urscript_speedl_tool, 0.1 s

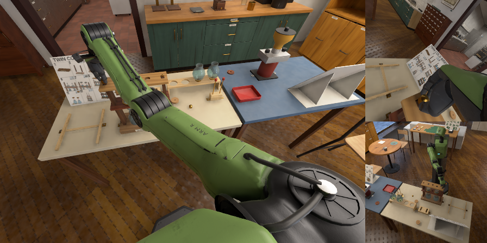R -345 368 521, -2 100 2, -75 -3 66, 14, tips 15 31 124, 23 60 126, 5 60 125, -10 43 56. Base. Head -25 52. Camera 685, 0 79 61, 100 0 0

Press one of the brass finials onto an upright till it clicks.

speedl(in_tool([0.000, 0.000, 0.006, 0.00, 0.00, 0.00]), a=5)
rq_move(255)
set_thumb([0.000, 0.000, 0.000])
set_index([0.000, 0.000, 0.000])
set_middle([0.000, 0.000, 0.000])
set_ring([0.000, 0.000, 0.000])
set_base([0.000, 0.000, 0.00])
set_head([0.00, 0.00])
